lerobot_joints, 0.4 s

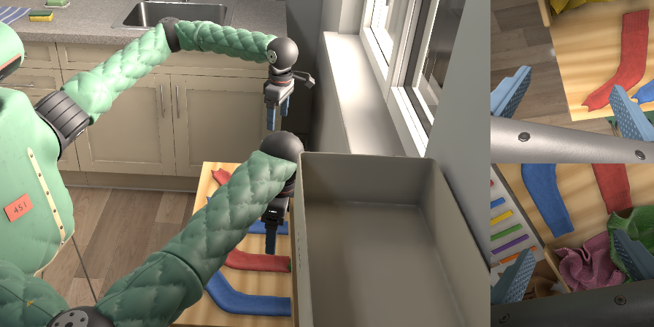R joints 100 23 -86 98 -80 96 -107, 735 61 192, 0 0 -100, -6 100 0, 88. L joints 137 80 -124 113 101 -99 22, 616 551 196, 0 0 -100, -16 -99 0, 88. Torso joints 462. Camera 897 -750 933, -23 79 -56, 96 29 3
{"right_j1.pos": 100.3, "right_j2.pos": 22.7, "right_j3.pos": -86.3, "right_j4.pos": 98.4, "right_j5.pos": -79.8, "right_j6.pos": 96.1, "right_j7.pos": -106.6, "right_grip.pos": 80, "left_j1.pos": 137.4, "left_j2.pos": 80.2, "left_j3.pos": -124.1, "left_j4.pos": 113.0, "left_j5.pos": 101.2, "left_j6.pos": -98.9, "left_j7.pos": 22.0, "left_grip.pos": 80, "t1.pos": 461.7}

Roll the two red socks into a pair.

{"right_j1.pos": 98.6, "right_j2.pos": 20.5, "right_j3.pos": -87.4, "right_j4.pos": 98.1, "right_j5.pos": -81.6, "right_j6.pos": 94.3, "right_j7.pos": -107.8, "right_grip.pos": 70, "left_j1.pos": 135.6, "left_j2.pos": 77.1, "left_j3.pos": -125.5, "left_j4.pos": 121.6, "left_j5.pos": 102.1, "left_j6.pos": -92.6, "left_j7.pos": 24.3, "left_grip.pos": 70, "t1.pos": 462.9}
